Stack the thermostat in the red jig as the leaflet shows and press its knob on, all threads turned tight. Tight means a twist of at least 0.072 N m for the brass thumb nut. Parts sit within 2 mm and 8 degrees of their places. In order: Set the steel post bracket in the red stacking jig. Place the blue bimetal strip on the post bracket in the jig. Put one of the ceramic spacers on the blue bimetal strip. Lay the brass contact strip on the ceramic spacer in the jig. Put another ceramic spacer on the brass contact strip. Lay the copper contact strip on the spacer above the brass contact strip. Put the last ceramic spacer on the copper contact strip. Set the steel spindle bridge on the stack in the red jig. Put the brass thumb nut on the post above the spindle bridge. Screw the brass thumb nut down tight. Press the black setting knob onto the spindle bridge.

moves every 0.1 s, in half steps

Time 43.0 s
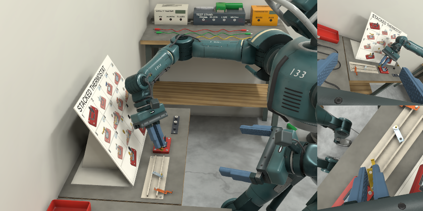C526 R499668521532587462424500435011e519612604 L537613434422522558548462579110e612667419

R503500529500538500500
R503500529500540500500
R503500529500540500500
R503500529499538498500
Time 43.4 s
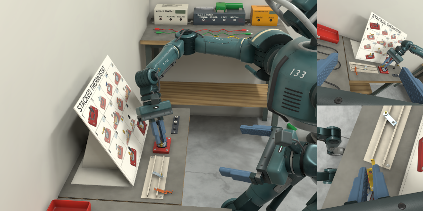C526 R499667527520587454408500460011e524611616 L537613434422522558548462579110e612667419

R501500531500538500500
R501500531500538500500e526484543
R501498531500538500500e527484540
R501498531500538500500
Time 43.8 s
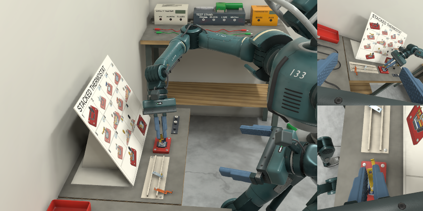C526 R500667534506587451401500487011e530609626 L537613434422522558548462579110e611667419

R503500529500538500500
R503500527500532500500
R502500521500524500500
R499500513500514500500
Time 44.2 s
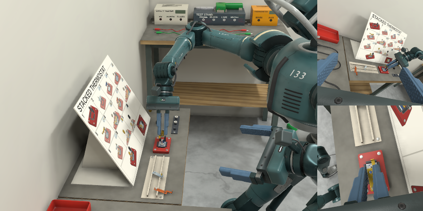C526 R500667539495587450400500509011e535608633 L537613434422522558548462579110e611667419

R499500506500506500500
hold
hold
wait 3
R500502493
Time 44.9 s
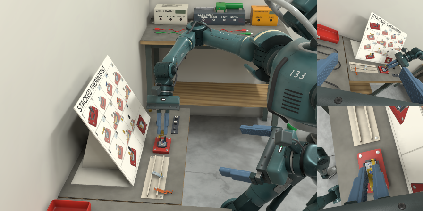C526 R500667539495587450401500510011e535608633 L537613434422522558548462579110e611667419

R498504487
R498506487
R499508488
R500508493500502500500
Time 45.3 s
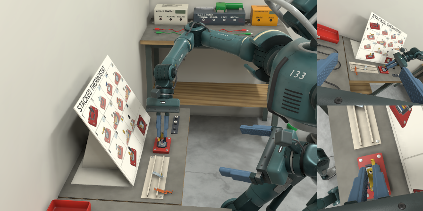C526 R500669536495587450401500510011e534608631 L537613434422522558548462579110e611667419

R499508498
R500508500
R500510500
R500512500
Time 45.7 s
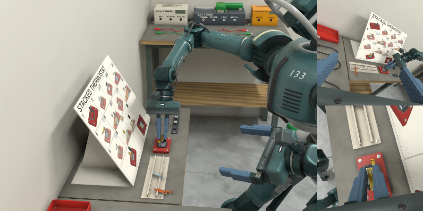C526 R500671536494587450401500511011e533609631 L537613434422522558548462579110e611667419

R500514500
R500516500
R500516500
R500512500
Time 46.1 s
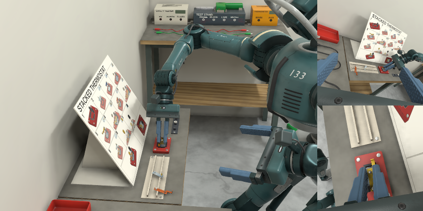C526 R500674536494587450401500511011e533610631 L537613434422522558548462579110e611667419

hold
hold
hold
R500500500500500500504
hold
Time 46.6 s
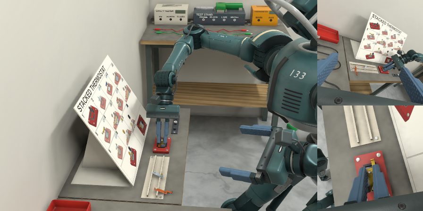C526 R500674536494587450401500511015e533610631 L537613434422522558548462579110e611667419

hold
hold
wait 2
R500484500
R502470503500498500505
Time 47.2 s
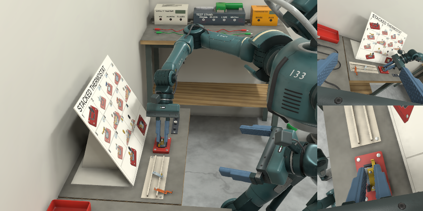C526 R500672536494587450401500511016e533610631 L537613434422522558548462579110e611667419

R505468518506494501500
R510476537511490502505
R515488559518484502500
R521498575523478502500
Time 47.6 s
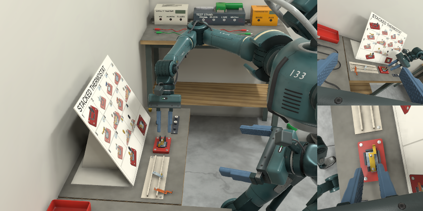C526 R502668546497591459400498502025e536608635 L537613434422522558548462579110e611667419

R524502583524476503500
R522502584524476503500
R523504585526476502500e533490528
R520504585526476502500
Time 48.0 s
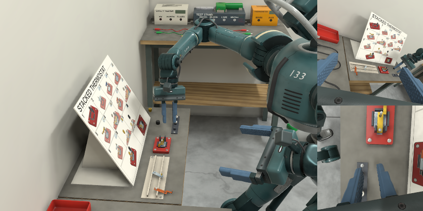C526 R507669564500597475402496483025e544607641 L537613434422522558548462579110e611668419

R520504585526476502500
R520506585526476502500
R520518580524476503500
R518528574524478503500
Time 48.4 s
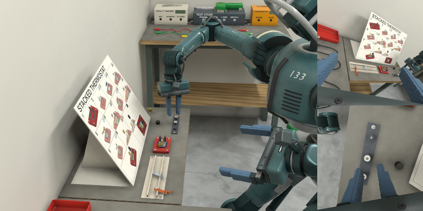C526 R511671582501600493406498465025e551608647 L537613434422522558548462579110e611668418

R513528556518484502500
R509518535511490502500
R504510517
R502504506
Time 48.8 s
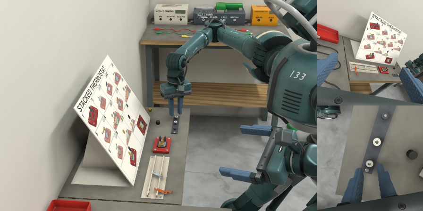C526 R513675588499600500409499459025e555610650 L537613434422522558548462579110e611668418

R500502500502500499500
hold
R500500500
hold
hold
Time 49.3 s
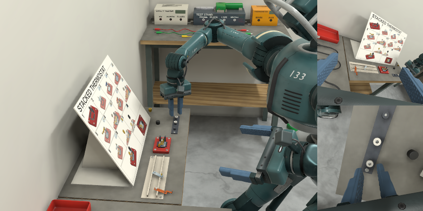C526 R513675588500600500409500459025e555610650 L537613434422522558548462579110e611668418

R499500498493502497500
R501498497486504497500
R502498496478508496500
R503498493471510493500
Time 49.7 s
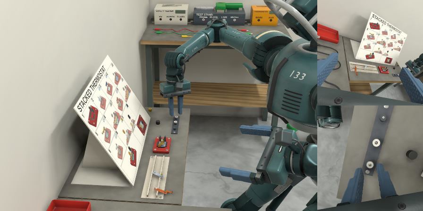C526 R513675588503599488407498463025e558611651 L537613434422522558548462579110e611668418

R502498492469510489500
R503496493467508491500
R501496494467510491500
R501496494467510491500
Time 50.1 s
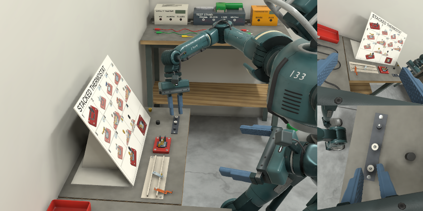C526 R514674586508593464404497471025e565613654 L537613434422522558548462579110e611668418

R500496493467510491500
R501496494467510491500
R502494496467510491500
R501494494467510491500
